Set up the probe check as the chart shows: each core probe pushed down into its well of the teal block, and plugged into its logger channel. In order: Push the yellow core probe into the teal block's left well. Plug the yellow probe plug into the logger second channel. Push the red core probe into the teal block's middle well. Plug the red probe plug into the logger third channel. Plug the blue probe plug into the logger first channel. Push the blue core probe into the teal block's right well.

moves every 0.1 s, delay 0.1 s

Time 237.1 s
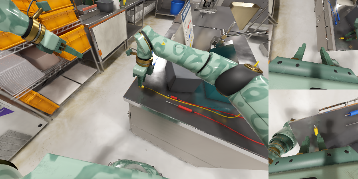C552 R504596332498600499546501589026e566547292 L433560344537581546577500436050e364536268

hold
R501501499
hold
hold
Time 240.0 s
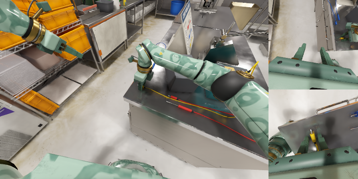C552 R506606334498600500549500587032e566553292 L433560344537581546577500436050e364537268

hold
hold
hold
hold
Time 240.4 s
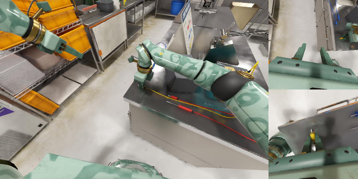C552 R506606334498600500549500587013e566553291 L433560344537581545577500436050e364537268

hold
R500496500
R500491499
R500484499
R501476500
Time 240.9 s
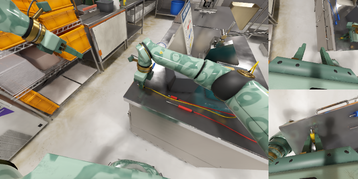C552 R506604334498600500549500587013e566552292 L433560344537581545577500436050e364537268

R501468500
R502462499500499500500
R505457500500498500500
R511453501500497500500
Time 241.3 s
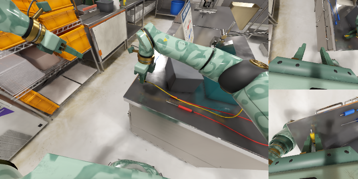C552 R506591334498600501548500588013e567543293 L433560344538581545577500436050e364537268

R520454502500496500500e512471498
R531458504500494500500e519474495
R541464505500493500500e525475492
R548471507500493499500e528478489
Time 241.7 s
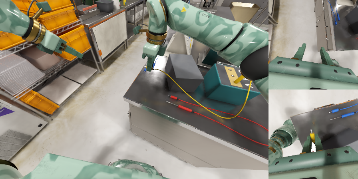C552 R515571336498600501542500591013e573530292 L433560344538581545577500436050e364537268

R552478507500493499500
R554483508500493500500
R555486509500492500500
R556489509500492500500
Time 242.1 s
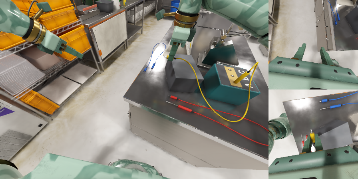C552 R538561339498600501532500595013e586522286 L433561344538581545577500436050e364537268

R557492508500493499500
R557494508500492499500
R556498509500492500500
R554504508500492500500
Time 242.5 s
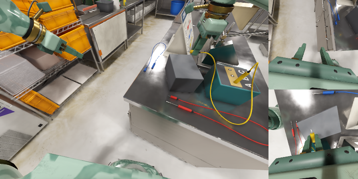C552 R560558343498600500522500598013e596518280 L433561344538581545577500436050e364537268

R548512507501492499500e512509494
R537522506501493499500
R525529504500495499500
R513530502
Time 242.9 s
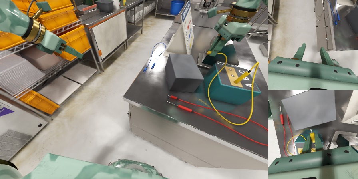C552 R584562347498600500508500600013e601521277 L433560344537581546577500436050e364537268

R506526500501499500500
R502518500
R500510500
R499504499
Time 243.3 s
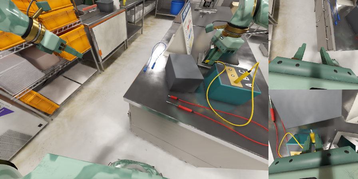C552 R588573347498600500506500600013e604527276 L433560344537581546577500436050e364536268

hold
hold
hold
R499503501
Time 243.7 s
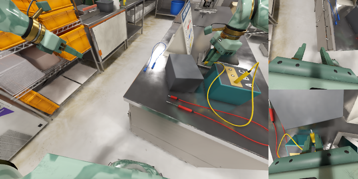C552 R588575347498600501506499600013e604527276 L433560344537581545577500436050e364536268

R498508502
R498514502499501500500
R498518502
R499520502
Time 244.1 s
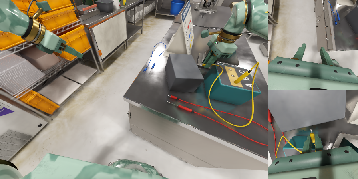C552 R587579348498600500506500600013e603529277 L433560344537581545577500436050e364537268

R499522500
R499523500
R500522500
R500520499
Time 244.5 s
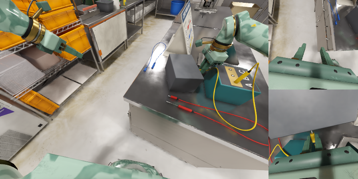C552 R587589349498600500506501600013e603535278 L433560344537581545577500436050e364536268

R500516499
R500511499
R500507500
hold
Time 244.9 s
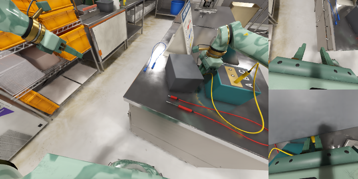C552 R587597348498600500506500600013e603539277 L433560344537581545577500436050e364536268

hold
R500499499
hold
hold
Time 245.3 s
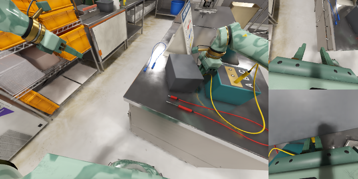C552 R587597348498600500506500600013e603539278 L433560344537581545577500436050e364537268

R497499500
R495499500
R494499500501500500500
R493500500
R487500500
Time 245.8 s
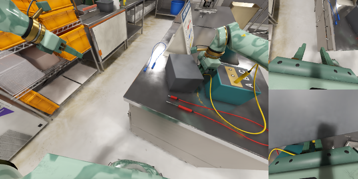C552 R585597349498600500506500600013e602539278 L433560344537581545577500436050e364536268

R481500501
R484500501
R488500500
R493500500
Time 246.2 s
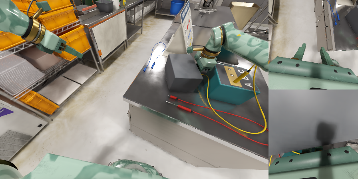C552 R581597349499600501507499600013e601539279 L433560344537581546577500436050e364537268

R496500500
R496500500500500501500
hold
hold
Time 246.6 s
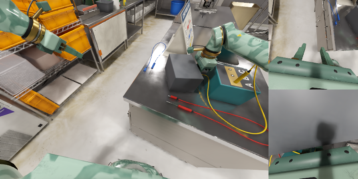C552 R582597349499600501507500600013e601539279 L433560344537581546577500436050e364537268

R499499500500500500500
hold
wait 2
R500499500
hold
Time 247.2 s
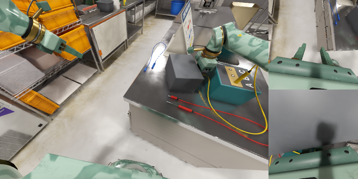C552 R582597349499600500507500600013e601539279 L433560344537581546577500436050e364536268

hold
hold
R500499499500500500514
hold
hold
